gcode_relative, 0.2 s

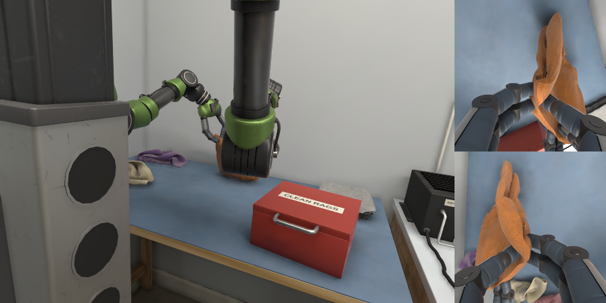R 595 -43 177, 9 29 -95, -86 -46 -23, 1, tips 0 -17 145, 12 2 146, -12 -1 146. L 611 60 176, 1 -31 -95, 74 -64 21, 2, tips 0 18 144, 12 -1 145, -12 0 145. Base. Camera -326 -361 397, 90 36 -25, 39 -92 7

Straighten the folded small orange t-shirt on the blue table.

T1 G91 G1 X-2.5 Y-6.0 Z16.5 A0.4 B-0.9 C0.4 S0.0
T2 G91 G1 X-4.9 Y-7.0 Z17.0 A-0.4 B-1.0 C1.0 S0.0
